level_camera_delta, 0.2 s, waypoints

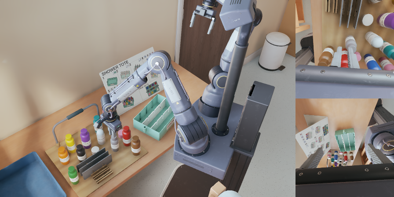R 302 942 1546, -24 92 -30, 77 0 -64, 110. L -187 1225 993, 0 100 0, -70 0 71, 14. Base. Camera 1412, 0 70 72, 100 0 0

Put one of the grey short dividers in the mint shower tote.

R500500500500500500500 L460499451500503500500 B500500500
